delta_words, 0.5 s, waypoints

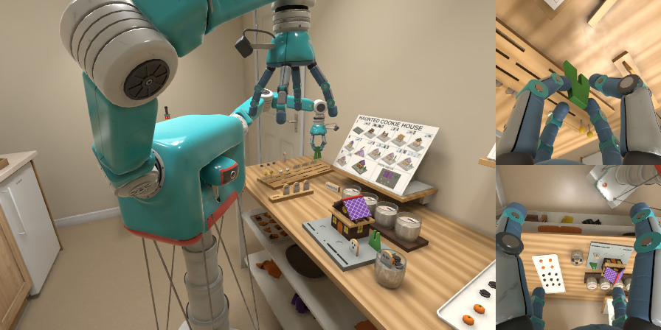R 75 67 473, 0 100 0, 35 0 94, 126, tips 0 -73 123, 72 0 123, 0 72 123, -72 0 123. L 352 387 1316, 0 100 -1, 47 -1 -88, 36, tips 0 24 123, 19 0 125, 0 -25 123, -18 0 125. Base. Camera 598, -2 33 94, 100 5 0

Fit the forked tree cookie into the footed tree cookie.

R right 1 tipaway 0 L right 75 down 1 near 102 cw 2 open 1t500500500i496500498m500500500r505500498 B500500500
